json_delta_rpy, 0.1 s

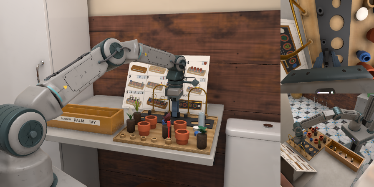R 756 2 36, 1 0 -100, -93 -37 -1, 28. Camera -190 -641 427, 72 65 -25, 67 -75 -2

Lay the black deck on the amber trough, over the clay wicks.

{"arm": {"position": {"x": -0.2, "y": 0.4, "z": 0.2}, "rotation": {"roll": 0.0, "pitch": 0.3, "yaw": 0.0}, "grip": 0.00}}
